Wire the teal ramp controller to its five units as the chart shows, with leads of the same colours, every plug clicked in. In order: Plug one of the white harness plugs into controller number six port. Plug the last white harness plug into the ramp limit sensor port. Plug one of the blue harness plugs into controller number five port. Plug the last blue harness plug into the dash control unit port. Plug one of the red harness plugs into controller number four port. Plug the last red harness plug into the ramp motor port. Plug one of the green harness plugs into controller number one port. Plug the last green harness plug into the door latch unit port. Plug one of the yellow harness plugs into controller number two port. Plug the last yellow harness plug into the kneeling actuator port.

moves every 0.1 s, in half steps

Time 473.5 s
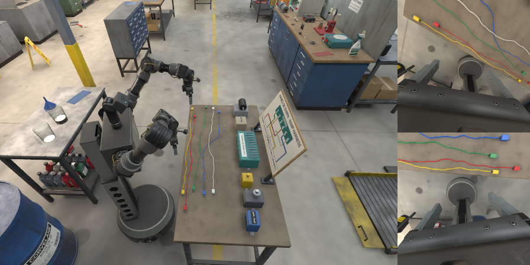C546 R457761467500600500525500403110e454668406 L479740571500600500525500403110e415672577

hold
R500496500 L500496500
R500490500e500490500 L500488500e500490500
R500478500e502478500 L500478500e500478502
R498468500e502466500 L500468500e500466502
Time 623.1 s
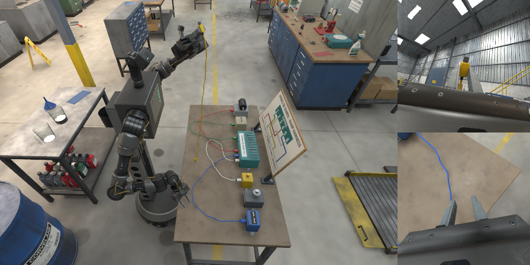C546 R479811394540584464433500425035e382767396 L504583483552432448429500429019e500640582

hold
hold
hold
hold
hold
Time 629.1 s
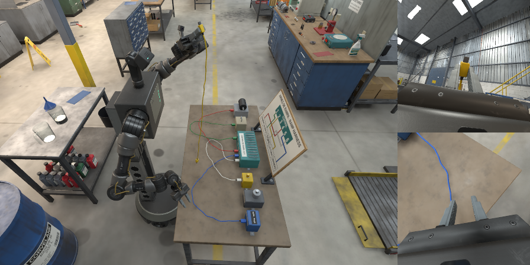C546 R479811394540584464433500425035e382767396 L504583483552432448429500429019e500640582

hold
hold
hold
hold
hold
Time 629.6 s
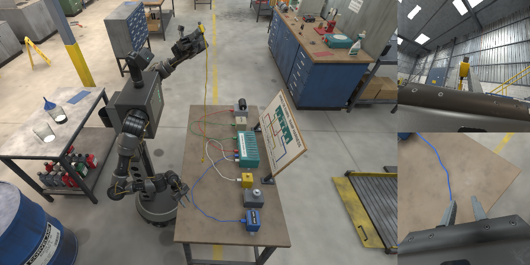C546 R479811394540584464433500425035e382767396 L504583483552432448429500429019e500640582

hold
hold
hold
hold
hold
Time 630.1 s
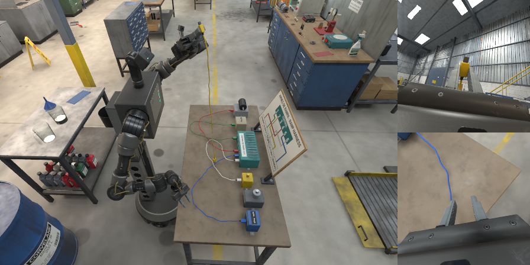C546 R479811394540584464433500425035e382767396 L504583483552432448429500429019e500640582

hold
hold
hold
hold
hold
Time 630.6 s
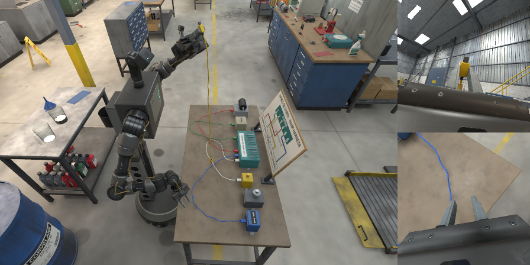C546 R479811394540584464433500425035e382767396 L504583483552432448429500429019e500640582

hold
hold
hold
L506500472504504502500
L514502442506508504500
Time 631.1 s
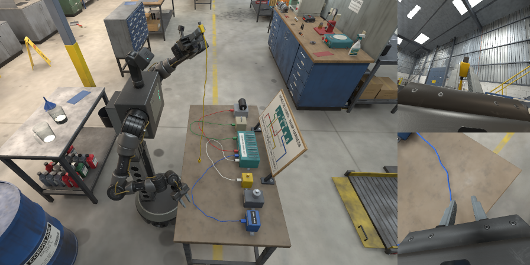C546 R479811394540584464433500425035e382767396 L504583481552433447429500430019e500640581

L518504426508510504500e506506450
L516504426508512504500e502502454
L516504428508512504500e502504454
L514504434508510504500e502506454
L514506436508510504500e500506454
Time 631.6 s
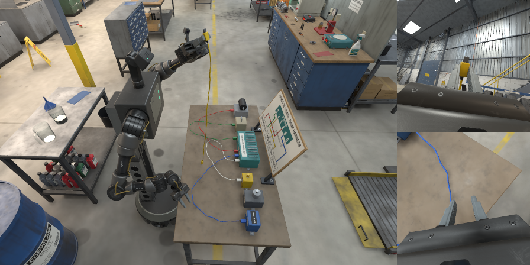C546 R479811393540584464433500425035e382767397 L509584461549439438422502437019e501642567

L516508432508512504500e500506454
Re500498496 L518510430508512502500e498506454
L516510430508510502500e496506454
L514512430508510502500e494508452
L512512434508512504500e492508452
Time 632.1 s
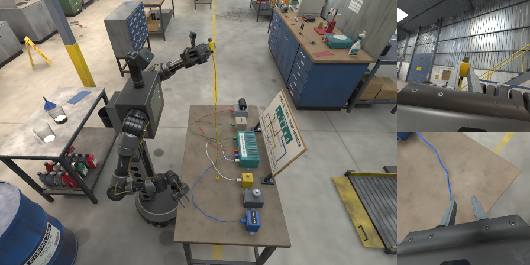C546 R479811393540584464433500425035e382767396 L513586442544445429416504446019e500643554

Re500502502 L514514434508512504500e492508452
L514516434508512502500e490508450
L516518432508510502500e488508448
L516522434508510502500e488510450
Re500500500 L508518462504506502500
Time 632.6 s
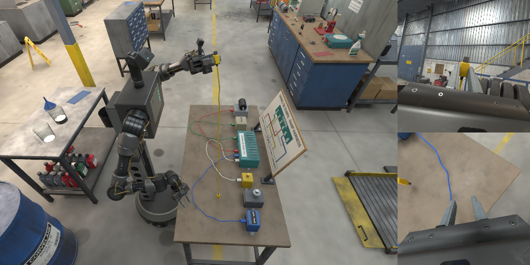C546 R479811393540584464433500425035e382766396 L517591424537452421411505455019e497646541

L502516494
L500516514
L500516520
L500516518
L500518512
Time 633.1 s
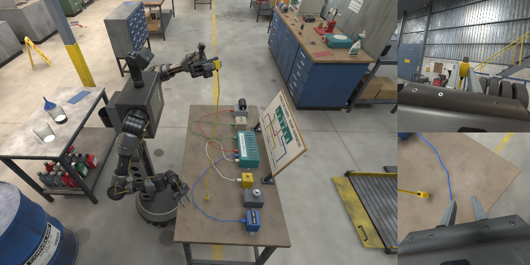C546 R479811394540584464433500425035e382767396 L517596426537452420410505456019e500649542

L500518512
L500516518
L500514526502502500500
L500516532e512502534
L500518536504502500500
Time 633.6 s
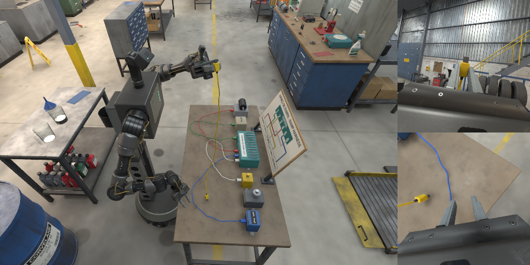C546 R479811394540584464433500425035e382767396 L517600431536453419410505457019e503651549

L500520538504504502500
L500526542506504502500
L498528546506504502500
L500534552508506502500e514512564
L500538558508506502500e512514570
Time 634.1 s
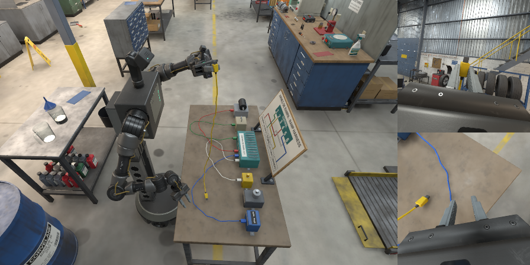C546 R479812393540584465433500425035e382767396 L517608442534458416408506460019e507654563

Re500502504 L500542562508506502500e510518572
L498544562508506502500e510522572
L500548560508508502500e506524574
Re498502504 L500554560508508502500
L500556564510508502500
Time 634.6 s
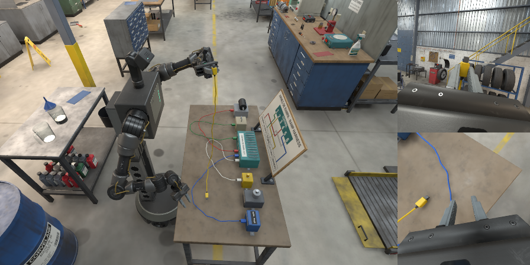C546 R479812394540584465433501425035e382768397 L517621459529465411406507466019e510660583

L498556566510506502500
L500556564508506502500
L500556562508508502500
L500556560508508502500
L498556558508506502500e482528570
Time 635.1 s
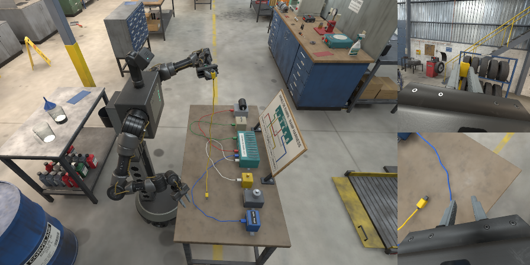C546 R479811394540584464433500425035e382767396 L517636477524473407404508473019e508670603

L498550556508506502500
L498548554508506504500
L500544548506506504500
L500538540506506502500
L500530532
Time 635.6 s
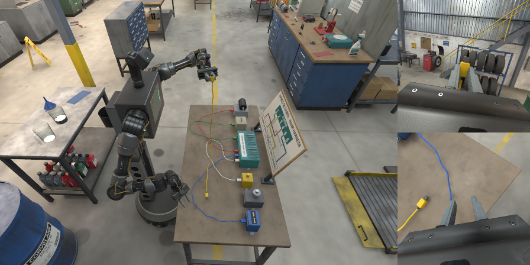C546 R479811394540584464433500425035e382767396 L517649490520480404403507478019e502677618

L500524526504502500500
L500516518
L498510512502502502500
hold
L500502500
